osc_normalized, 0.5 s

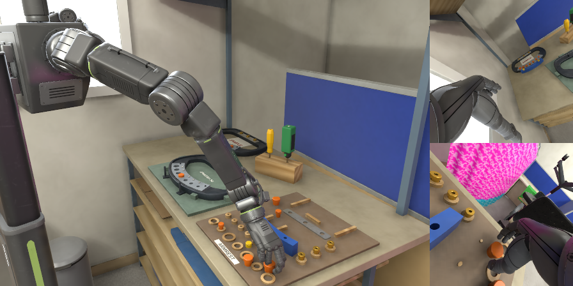R 315 -650 36, 0 0 -100, -12 -99 0, 43, tips 12 12 105, 20 67 105, 5 67 105, -9 34 56, -18 32 50. L 383 400 489, 1 0 -100, -100 0 -1, 81, tips 13 10 103, 18 -89 104, 3 -90 105, -11 -90 102, -24 -88 86. Base. Camera -247 -1087 609, 62 71 -33, 74 -67 -2

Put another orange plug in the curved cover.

[0.000, 0.000, 0.000, 0.000, 0.000, 0.000, 0.27, -0.001, 0.049, 0.000, 0.000, -0.044, 0.000, 0.000, -0.041, 0.000, 0.000, 0.000, 0.000, 0.000, 0.000, 0.000, 0.000, 0.000, 0.000, 0.000, 0.000, 0.000, -1.00, 0.000, 0.000, 0.000, 0.000, 0.000, 0.000, 0.000, 0.000, 0.000, 0.000, 0.000, 0.000, 0.000, 0.000, 0.000, 0.000, 0.000, 0.000]
